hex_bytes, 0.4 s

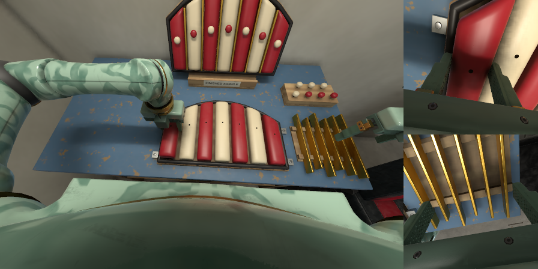R 471 367 153, 1 100 1, 100 -1 -6, 110. L -107 416 215, -1 100 0, 100 1 -6, 51. Base. Head 3 66. Camera 472, 0 91 41, 100 0 0

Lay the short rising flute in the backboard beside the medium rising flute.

8008008008008008000008018048118008008009F9800800800800800
